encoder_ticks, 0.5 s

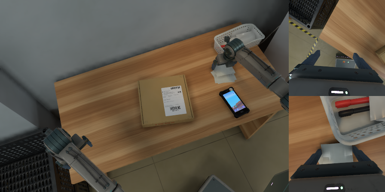R joints 18 39 67 33 -80 24, 563 -619 764, 14 -10 -99, -61 -79 0, 103. L joints 48 0 68 0 -115 0, 725 239 955, 0 0 -100, 0 -100 0, 110. Torso joints 791. Camera 312 163 1904, 36 -28 -89, -74 -67 -9
2248,2489,2809,2420,1139,2320,103,2592,2048,2816,2048,737,2048,110,791

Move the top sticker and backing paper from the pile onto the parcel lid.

2249,2489,2809,2421,1136,2320,94,2592,2048,2816,2048,737,2048,110,791
